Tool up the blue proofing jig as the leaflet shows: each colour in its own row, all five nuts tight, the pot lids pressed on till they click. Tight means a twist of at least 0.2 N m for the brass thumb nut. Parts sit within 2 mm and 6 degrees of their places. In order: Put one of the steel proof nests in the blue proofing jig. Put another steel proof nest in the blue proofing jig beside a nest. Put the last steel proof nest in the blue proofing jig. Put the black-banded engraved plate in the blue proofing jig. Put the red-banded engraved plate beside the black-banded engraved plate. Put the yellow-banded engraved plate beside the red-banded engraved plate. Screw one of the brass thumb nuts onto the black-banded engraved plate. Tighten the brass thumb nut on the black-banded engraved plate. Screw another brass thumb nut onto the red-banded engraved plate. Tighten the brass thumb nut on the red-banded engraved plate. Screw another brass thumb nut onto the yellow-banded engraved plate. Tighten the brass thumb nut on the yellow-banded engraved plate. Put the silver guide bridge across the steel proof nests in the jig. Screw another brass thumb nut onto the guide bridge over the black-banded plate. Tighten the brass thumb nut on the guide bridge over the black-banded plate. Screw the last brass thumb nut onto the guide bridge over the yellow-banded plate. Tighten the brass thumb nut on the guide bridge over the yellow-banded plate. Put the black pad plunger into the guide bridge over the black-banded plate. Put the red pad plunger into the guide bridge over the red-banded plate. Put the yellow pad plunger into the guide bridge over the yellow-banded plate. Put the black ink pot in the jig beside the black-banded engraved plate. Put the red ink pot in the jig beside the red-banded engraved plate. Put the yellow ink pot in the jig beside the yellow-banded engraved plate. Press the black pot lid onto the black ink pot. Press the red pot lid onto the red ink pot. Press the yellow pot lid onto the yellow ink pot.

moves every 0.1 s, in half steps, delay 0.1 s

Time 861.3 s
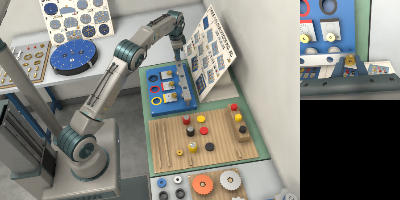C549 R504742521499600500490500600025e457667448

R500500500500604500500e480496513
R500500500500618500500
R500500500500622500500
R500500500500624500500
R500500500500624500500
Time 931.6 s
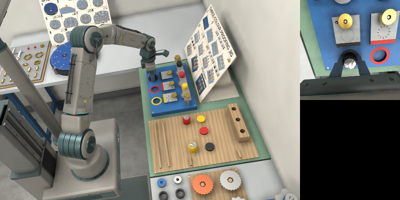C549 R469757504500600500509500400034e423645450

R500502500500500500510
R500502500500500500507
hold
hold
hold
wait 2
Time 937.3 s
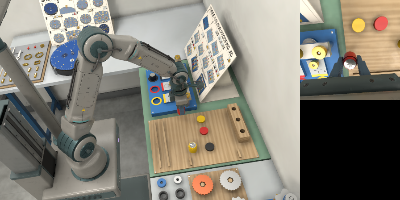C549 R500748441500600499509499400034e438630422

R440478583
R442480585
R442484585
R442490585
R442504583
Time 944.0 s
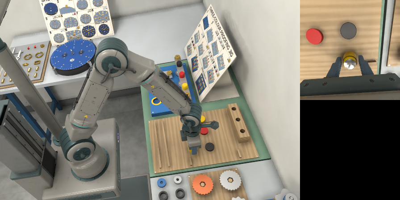C549 R509758395500600500509500400035e453632406

R500500500500500500490
R500500500500500500490
R500500500500500500490
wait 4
R494476511
R484456528
R468458554
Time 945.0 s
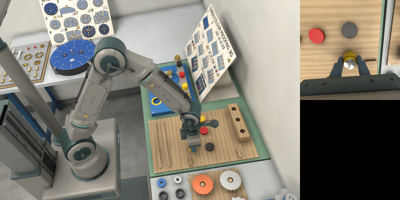C549 R509755397500600500509500400034e452632406

R457478577
R451488590
R449490592
R449492592
R449494592
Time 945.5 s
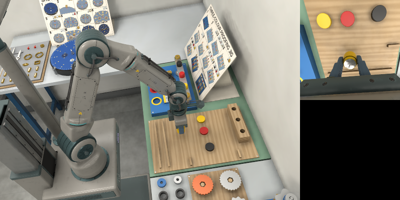C549 R498750418500600499509499400034e439626412

R451492594
R451490592
R449492590e462500529
R449492592
R449492592
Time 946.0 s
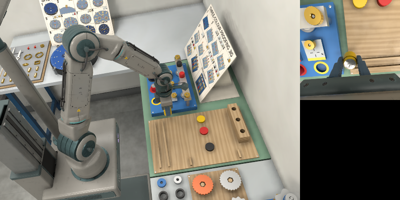C549 R485748442500600499509499400034e429625419

R451494590
R454500583
R460508571
R476520545
R489526521
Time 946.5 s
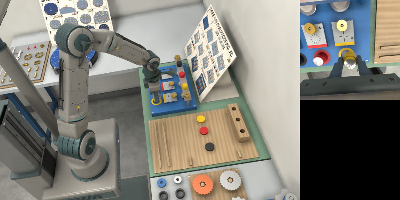C549 R473748463500600499509499400034e422627426

R497520506
hold
hold
hold
R500504498
R500510498
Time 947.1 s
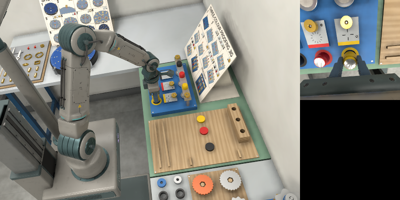C549 R473752464500600500509500400034e423629429

R500514500
R500514500
R500514500
R500516498
R500512498
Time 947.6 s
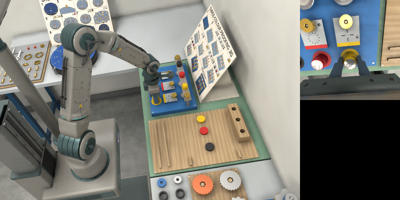C549 R473755464500600500509500400034e424630431

hold
R500502500
hold
R500502500500500500510
R500502500500500500507
hold
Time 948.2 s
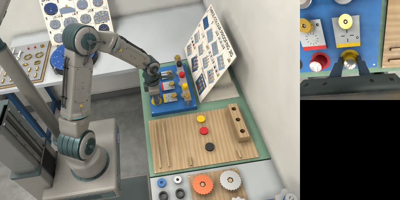C549 R473756464500600500509500400039e425631432

hold
hold
hold
R500468500
R502440498
R512432484
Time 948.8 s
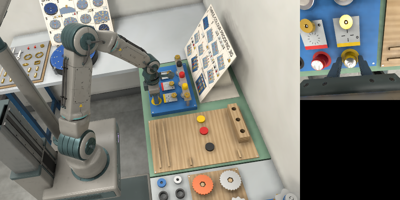C549 R473753464500600500509500400041e424630431

R525448467
R546472444
R561496425e527498481
R570510415e536504489
R570512415
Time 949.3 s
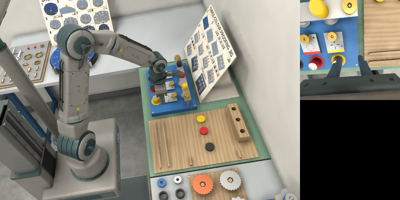C549 R483744451500600500509500400041e425625422

R570510413
R570510413500500500506
R570510415
R568510414
R568510414
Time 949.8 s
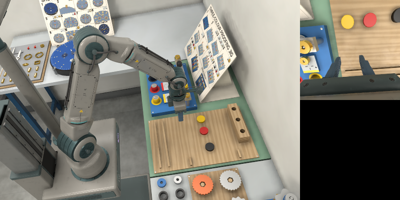C549 R501747429499600500509500400047e437628418

R570512415
R570512415
R568514414
R563514420
R558512429e547528484
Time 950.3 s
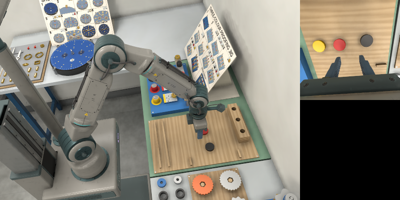C549 R519750407499600500509500400047e451633411

R546510446e536522489
R531506464
R515504482
R505502493
hold
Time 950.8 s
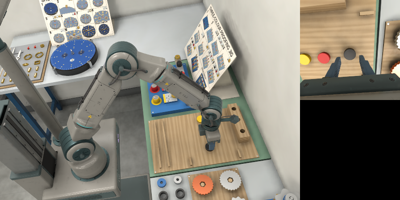C549 R527753396499600500509500400047e460638408

hold
R500520500
R500540502
R500546502
R500536500
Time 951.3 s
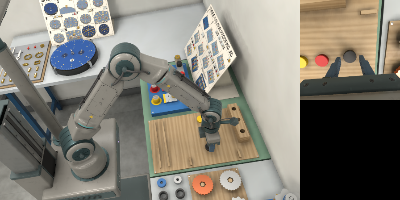C549 R527758396499600500509500400047e462640408

R498520498
hold
hold
R500498502500500500460
R500500500500500500460
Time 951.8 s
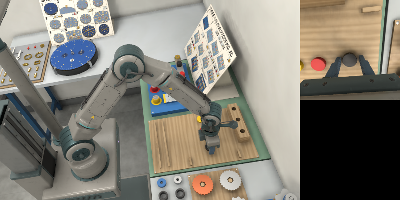C549 R527761396499600500509500400047e464642408

R500500500500500500461
hold
hold
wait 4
R495470507
R489444521
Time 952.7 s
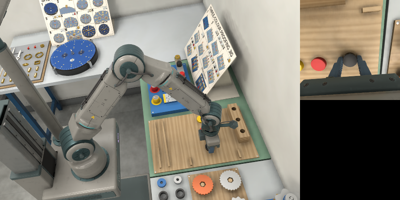C549 R527761396499600500509500400036e464642408

R473436547
R460450573
R451462590
R447470594
R449472592
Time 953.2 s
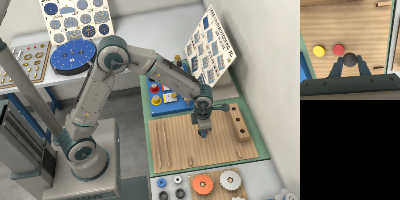C549 R520748410500600500509500400036e451634412

R449472594
R449472594e448486527
R449472594e450488528
R447472594
R449470594
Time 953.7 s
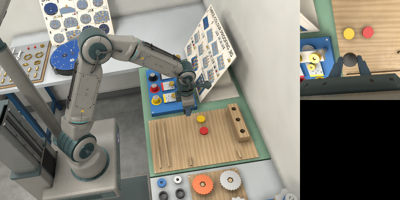C549 R507741435500600499509500400036e438629419

R449472594
R449472594
R449472594
R449472592
R449478594
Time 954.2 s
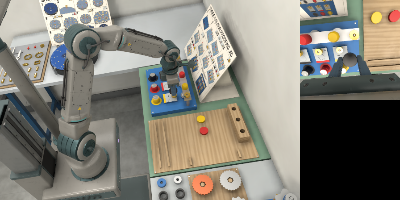C549 R494734459500600499509499400036e428627424

R449488596
R447504596e478518543
R447520594e481526550
R449536590e487532553
R454550583e492536555
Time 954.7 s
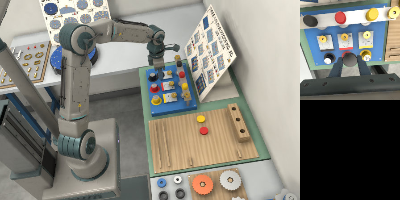C549 R480733484500600499509499400036e422631433

R460558573e495538554
R465558564e495538550
R473546547e497532538
R484530532e498522526
R492514515e498512512
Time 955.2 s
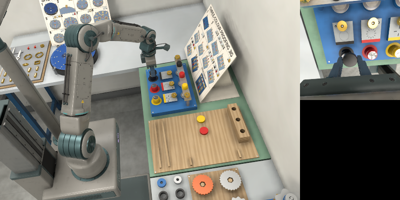C549 R470746502500600499509499400036e420640446

hold
hold
hold
hold
R500500500
R500504500
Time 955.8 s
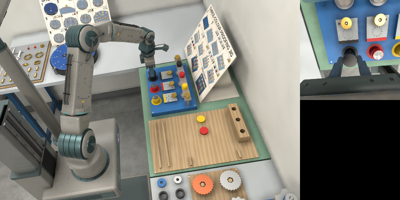C549 R469748504500600500509500400036e420642448

R500510500
R500514500
R500512500
R500512500
R500512498
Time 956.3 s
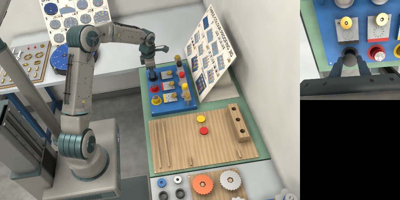C549 R469750504500600500509500400036e421643449

R500510498
R500504500
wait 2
R500506500
R500508500
R500510500
R500512500
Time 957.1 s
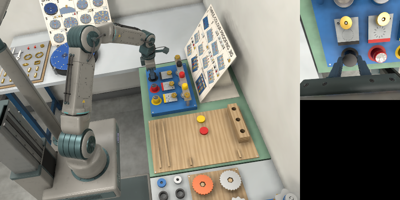C549 R470752504500600500509500400036e421644449

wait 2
R500506500
R500500500
R500494498
R500490498
R500490500
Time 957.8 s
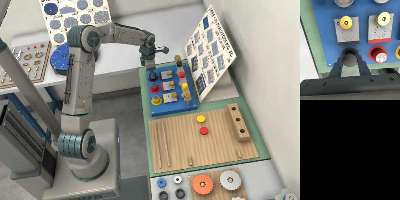C549 R469752504500600500509500400036e421643449

hold
hold
hold
R500502498
R500506498
R500508500
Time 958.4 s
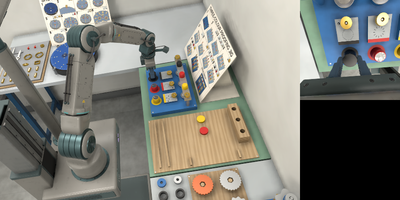C549 R469751504500600500509500400036e421643449

R500508500
hold
R500502498
hold
hold
R500502498500500500510
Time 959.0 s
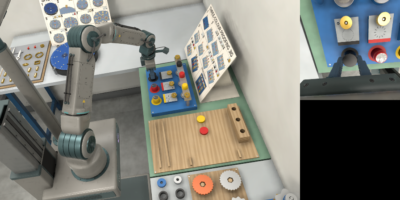C549 R469752504500600500509500400036e421643449

R500502500500500500507
R500502500
hold
hold
hold
R503466496
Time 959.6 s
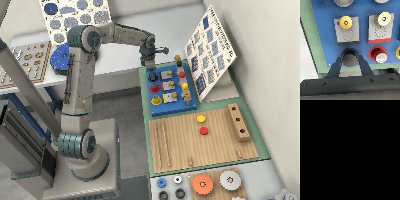C549 R470752504500600500509500400043e421644449

R506436489
R523432463
R544452431
R558472411
R562480403
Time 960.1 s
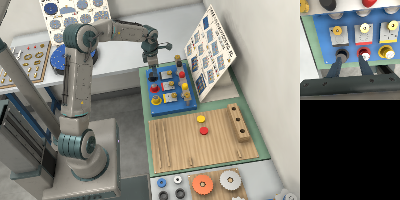C549 R476740494500600500509500400043e421637442

R562486403
R562486403e521482463
R562486403
R562486403498500500504
R563486404
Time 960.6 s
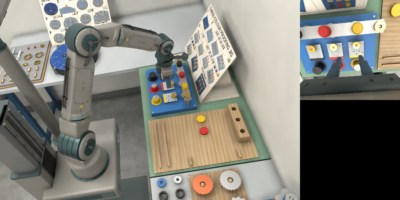C549 R491736469500600500509500400043e427631430

R562488403
R562490403
R562494403
R562506403
R559520405
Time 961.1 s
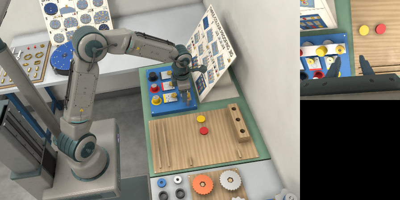C549 R507734444500600500509500400047e435629421

R557538411
R554552416e555526497
R548564428
R541564439
R529552453
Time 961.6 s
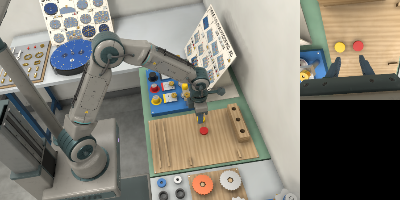C549 R521746422499600500509500400047e448634418

R518536468
R510518485
hold
hold
hold
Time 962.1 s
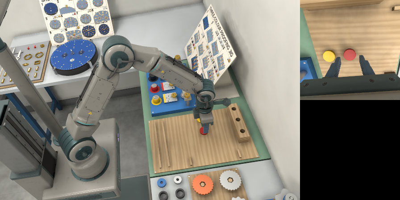C549 R524753417499600500509500400047e455638417

hold
R498520500
R498542500
R500548500
R502536498
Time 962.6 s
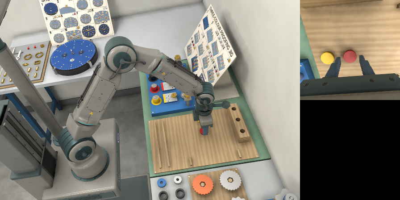C549 R524758417499600499509499400047e457640417

R500518498
hold
hold
R498498502500500500460
R500500500500500500460
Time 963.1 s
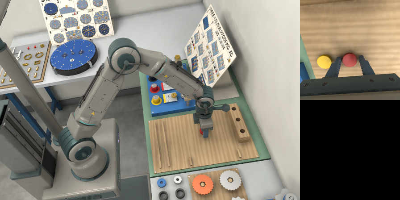C549 R524761417500600499509499400047e460642418

R500500500500500500460
R500500500500500500490
R500500500500500500490
R500500500500500500490
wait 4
R498468502
R493434507
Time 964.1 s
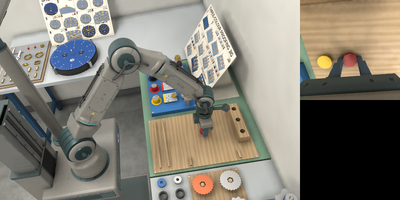C549 R524761417499600499509499400037e460642418

R483408520
R471408534
R456420555
R444438569
R437460580
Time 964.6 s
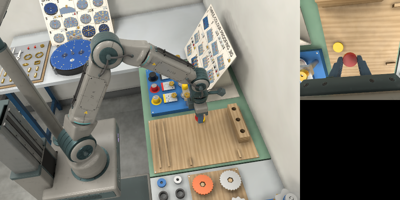C549 R518741424500600500509500400037e446632416

R432476586e445482519
R430486587e449488521
R430488587
R430490587
R429492589
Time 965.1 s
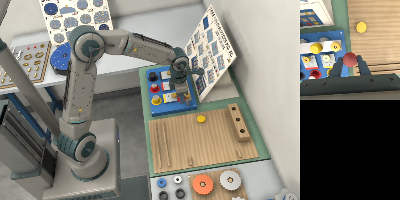C549 R501734446500600499509499400037e432627420

R427500589
R430510587
R432524586
R434538582
R441548575
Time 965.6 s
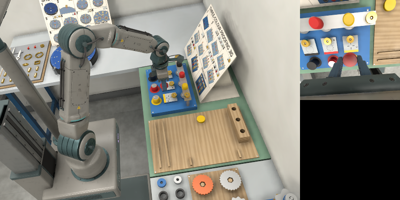C549 R483736469500600499509499400037e424628427

R449552562
R464544546
R476532529e492516529
R488516515e494510517
hold
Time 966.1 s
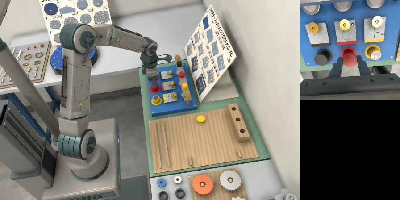C549 R472747483500600499509499400037e421633437

hold
R500500498
R500502498
R500506498
R502512500
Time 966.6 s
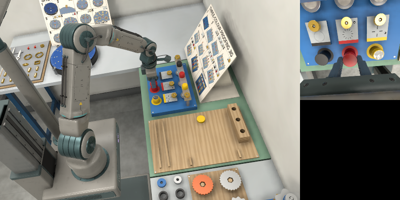C549 R471748484500600499509499400037e421634438

R500514500
R500512500
R500512498
R500510500
R500508500
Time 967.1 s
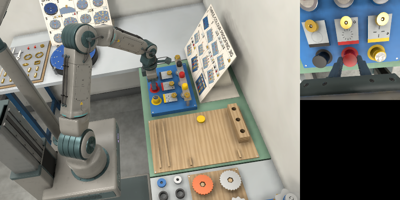C549 R471751484500600499509499400037e422635439

R500504500
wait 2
R500506500
R500508500
R500510500
R500512500
hold
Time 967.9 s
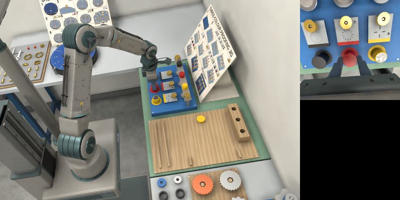C549 R471752484500600499509499400037e422635439

hold
R500506500
R500500500
R500494500
R500490500
hold
R500496500
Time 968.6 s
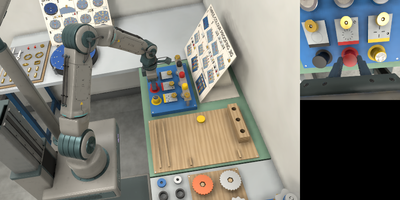C549 R471751484500600499509499400037e422635439

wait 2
R500502498
R500506500
R500508500
R500508500
hold
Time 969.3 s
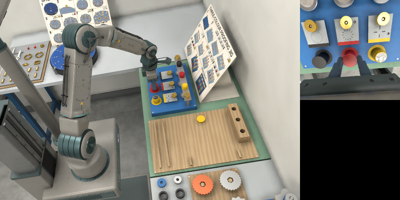C549 R471752484500600499509499400037e422635439

hold
R500502498500500500510
R500502498500500500507
hold
hold
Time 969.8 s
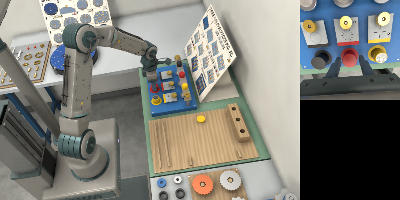C549 R471752484500600499509499400044e422635439

hold
hold
R500466498
R507434493
R528424472
R553440449
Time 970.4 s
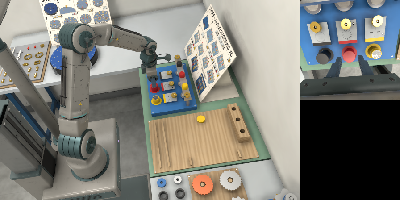C549 R472744483500600500509500400044e421632436

R574462431
R581478422
R584488417
R584488419500500500504
R584488419e537504483
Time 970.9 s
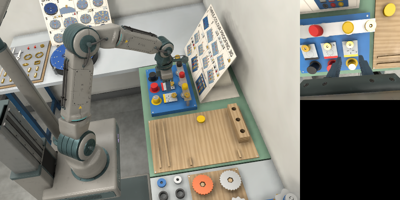C549 R491736464500600500509500400045e427629427

R584488419e538506487
R584492418
R584496418
R579516422
R572538429
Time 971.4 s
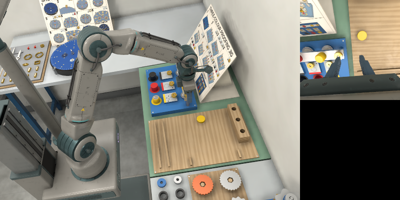C549 R513734443499600500509500400048e438630422

R554566447
R533580468
R516572486
R505552495
R500526498
